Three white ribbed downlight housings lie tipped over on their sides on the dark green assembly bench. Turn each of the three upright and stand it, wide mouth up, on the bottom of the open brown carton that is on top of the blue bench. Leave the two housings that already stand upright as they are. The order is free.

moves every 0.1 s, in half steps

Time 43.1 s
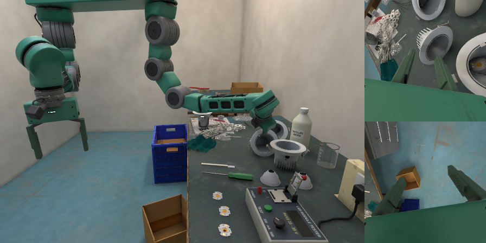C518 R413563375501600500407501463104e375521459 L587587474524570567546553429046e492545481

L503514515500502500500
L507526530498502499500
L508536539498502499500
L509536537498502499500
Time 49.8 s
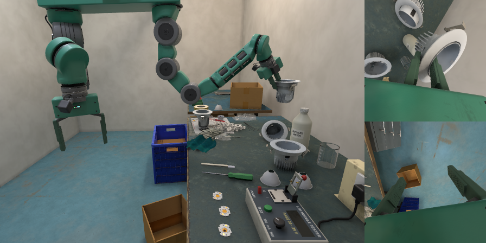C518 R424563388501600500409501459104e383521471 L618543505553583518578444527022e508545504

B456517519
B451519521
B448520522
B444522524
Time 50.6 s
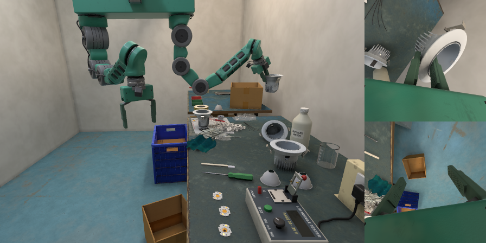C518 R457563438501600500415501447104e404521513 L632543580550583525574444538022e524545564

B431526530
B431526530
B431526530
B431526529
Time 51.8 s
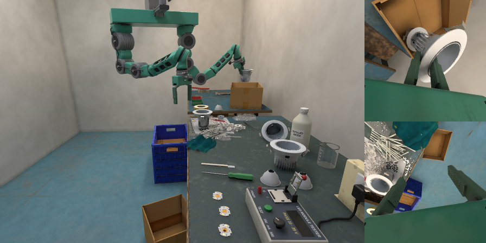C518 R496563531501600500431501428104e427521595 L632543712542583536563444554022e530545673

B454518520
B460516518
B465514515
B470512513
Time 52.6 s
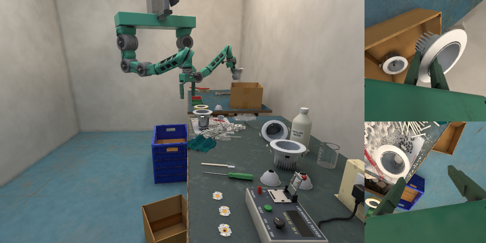C518 R504563568501600500437501422104e430521622 L624543760539583540557444560022e526545708

hold
hold
hold
hold
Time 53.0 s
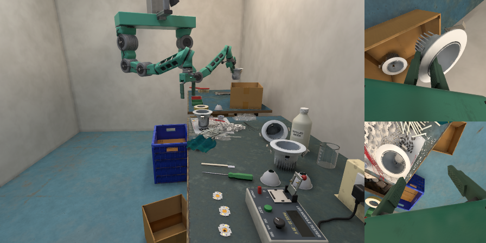C518 R505563568501600500437501422104e430521622 L623543760539583540557444560022e526545709

hold
hold
hold
L523500500
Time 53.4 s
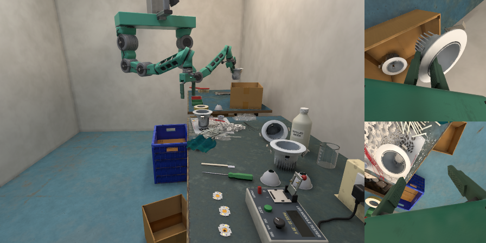C518 R505563568501600500437501422104e430521622 L624543760539583540557444560022e526545709

L550504500
L579504502502500501500
L596506503
L604506502
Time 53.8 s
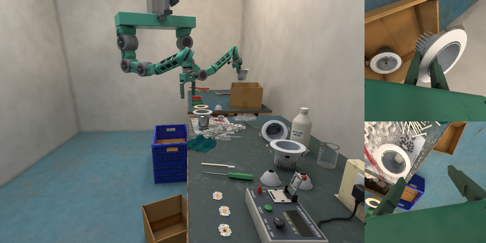C518 R505563568501600500437501422104e430521622 L641545761538584540558445560022e537541711

L606510500500498500500
L600518501
L590532501
L556562500
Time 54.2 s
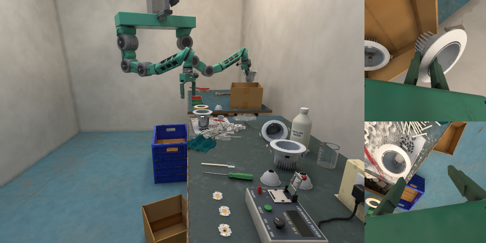C518 R505563568501600500437501422104e430521622 L661551761536584540558446561022e552533713

L523586500
L503596500
L497588500
L500578500
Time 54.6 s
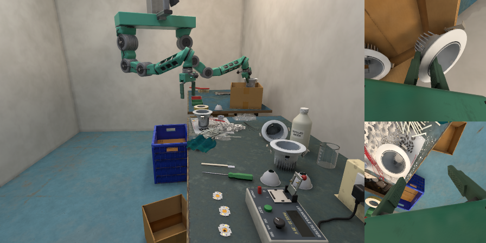C518 R505563568501600500437501422104e430521622 L662570761537584540558445561022e549536713

L500574500
L500566500
L500558500
L502554501
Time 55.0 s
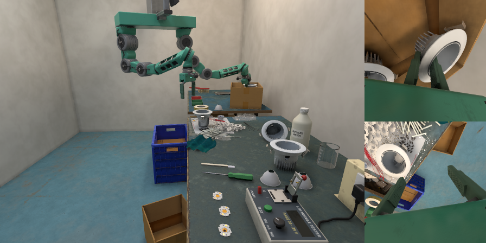C518 R505563568501600500437501422104e430521622 L662584761537584540558445561022e547539712

L502552501
L500554500
L500552500
L500540500
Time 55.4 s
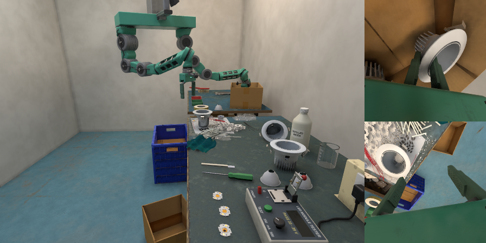C518 R505563568501600500437501422104e430521622 L661597761537584540558446561022e547540712

L503526500
L503520500
L500518500
L500510500
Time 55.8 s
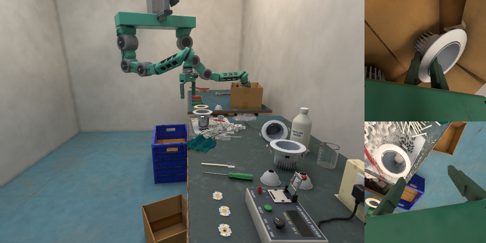C518 R505563568501600500437501422104e430521622 L662601761537584540558446561022e547540712

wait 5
L502496501
hold
hold
L502498501
L502502501
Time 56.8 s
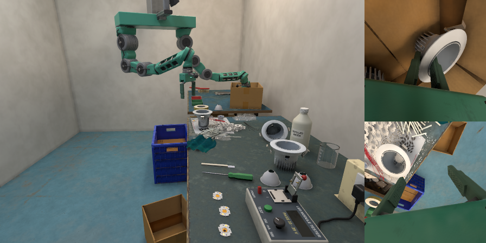C518 R505563568501600500437501422104e430521622 L662601761537584540558445561022e547540712

L502506501
L500498500
hold
hold
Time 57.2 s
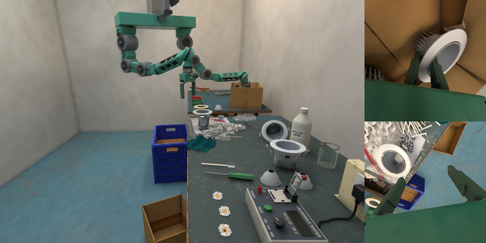C518 R505563568501600500437501422104e430521622 L662601761537584540558445561022e547540712

hold
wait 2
L502500501500500500517
hold
L503500500
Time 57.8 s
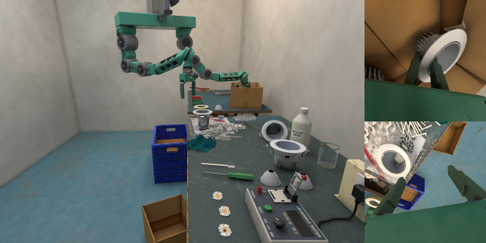C518 R505563568501600500437501422104e430521622 L662601761537584540558445561023e548539712

hold
L500500500
hold
L498500499
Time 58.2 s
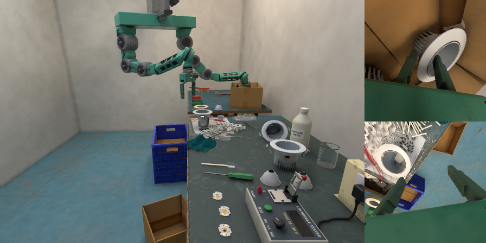C518 R505563568501600500437501422104e430521622 L662601761537584540558445561039e548539712

L493486492
L487468485
L482454481
L483446482500500503500
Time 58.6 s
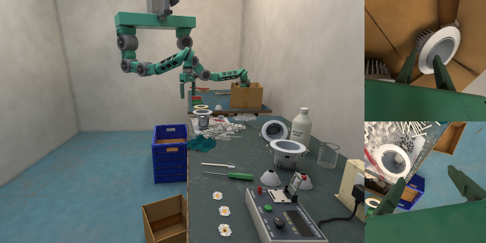C518 R505563568501600500437501422104e430521622 L659594758537584540558445560039e544541711

L490426487
L496410495
L498402499
L498400499
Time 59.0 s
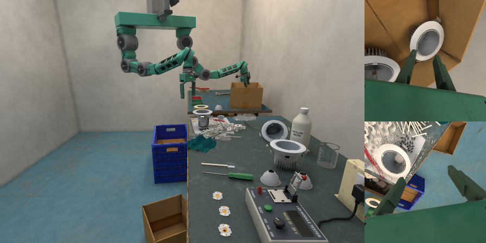C518 R505563568501600500437501422104e430521622 L658575757537584541558445560039e544540710

L500402497
L500408497
L500426497
L498448499
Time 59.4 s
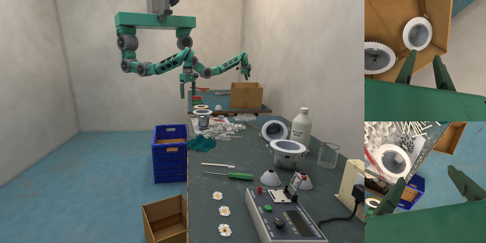C518 R505563568501600500437501422104e430521622 L658558756537584540558445560039e548537711

L498474499
hold
hold
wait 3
L497502500
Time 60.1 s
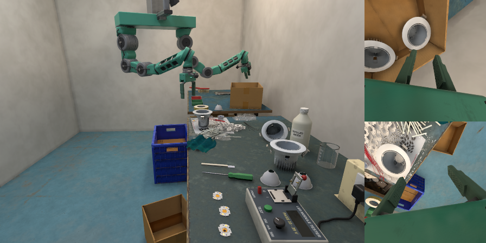C518 R505563568501600500437501422104e430521622 L658556756536584540558446560039e549536711

hold
hold
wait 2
B502499500
B507497499
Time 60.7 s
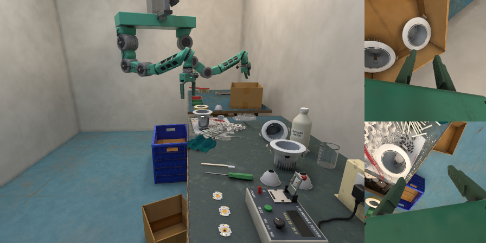C518 R505563568501600500437501422104e430521622 L657556756536584541558446560039e548536711

B513495497
B519493496
B525490495
L501500498 B531488494
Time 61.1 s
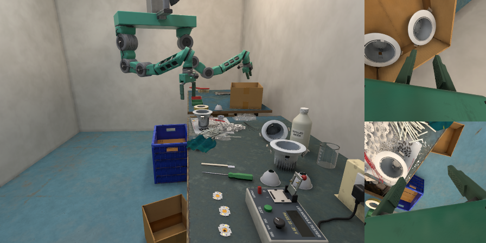C518 R504563560501600500436501423104e430521614 L659556746537584540559446560039e549536702

B536485492
B540481491
B544478491
B548476490
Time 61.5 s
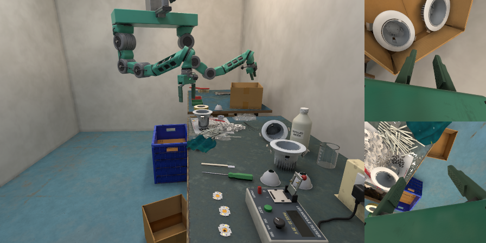C518 R503563543501600500435501424104e429521596 L662555726538584539560446558039e551536681

B552474489
B555473488
B558472487
B561472487
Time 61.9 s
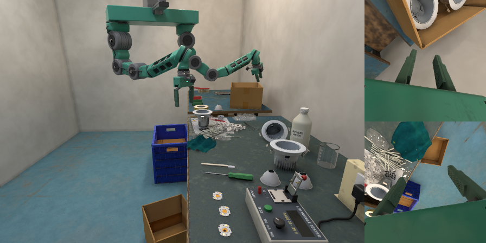C518 R498563511501600500432501427104e427521571 L663556688539584538563446556039e551536651

B564471487
B566471486
B568471486
B568472486
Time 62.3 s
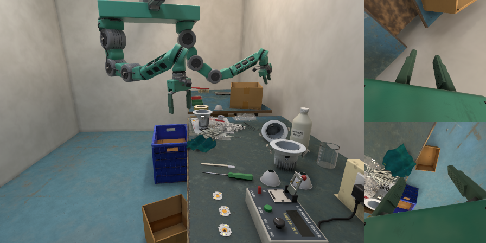C518 R492563478501600500429501430104e424521541 L665556648541584536565446553039e552536615

B568472486
B567473486
B566473486
B565473486
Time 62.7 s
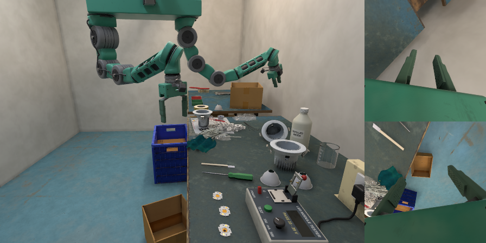C518 R487563445501600500426501433104e421521510 L667556607542584534567446551039e552536580

B564474487
B561476488
B559477488
B555478488
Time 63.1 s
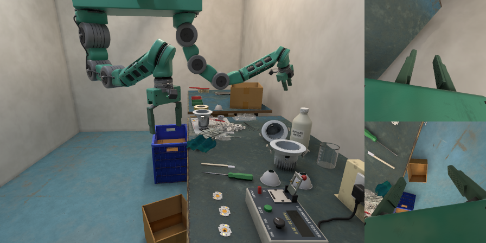C518 R480563415501600500424501436104e417521483 L666556571543584533569446548039e551536547

B551479489
B547481490
B542484492
B537486493
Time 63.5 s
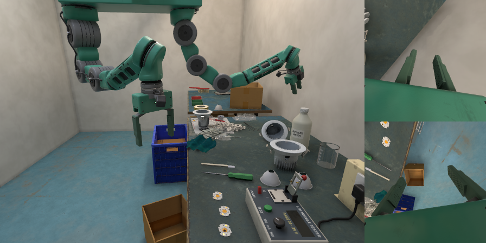C518 R474563392501600500422501438104e413521462 L665556542544584531570446546039e549536522

B531487493
B526489494
B520492496
B515495497
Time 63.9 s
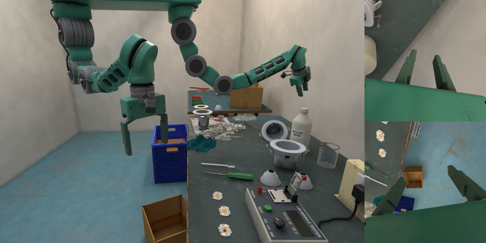C518 R471563379501600500421501439104e411521450 L664556525545584531571446545039e547536508

B509497498
hold
hold
hold
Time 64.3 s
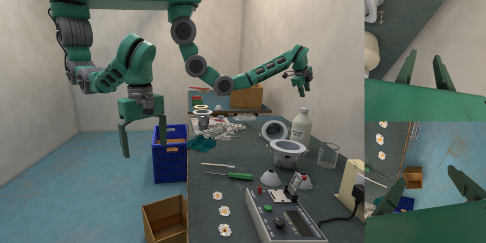C518 R470563377501600500420501439104e411521448 L664556523545584531571446545039e547536505

hold
hold
hold
hold
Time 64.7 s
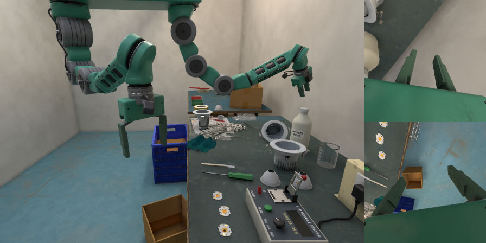C518 R470563377501600500420501439104e411521448 L664556523545584531571446545039e547536505

L486510495505494496497
L470520487508486493500
L451534478513478490500
L444538475518472486500
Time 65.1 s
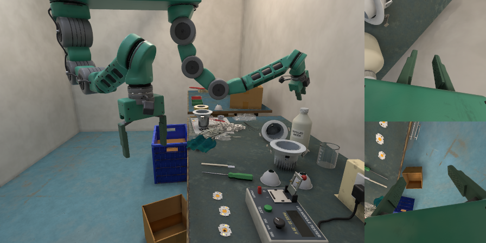C518 R470563377501600500420501440104e411521448 L658559520546580539564440548036e541540503

L438544473519470485500
L436544471519470485500
L438542473518470486500
L438540473518468486500
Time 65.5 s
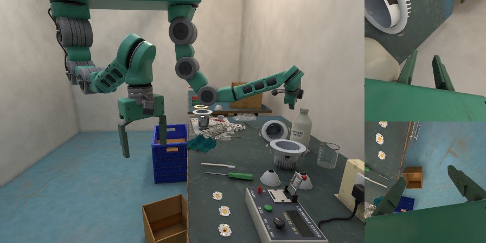C518 R470563377501600500420501439104e411521448 L643569513542567561543426551036e528547499

L436540471518468486500
L433542472518470486500
L433542472518470486500
L434544475518470486500
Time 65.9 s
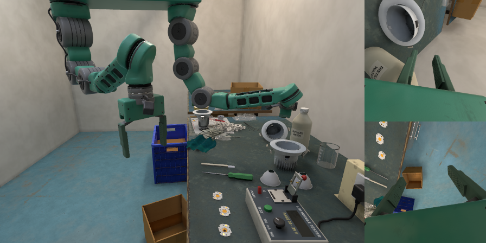C518 R470563377501600500420501439104e411521448 L629578507533553578523415548036e522549496

L450548492517474488500
L471554515512480491500
L488548531505488496500
L503532532
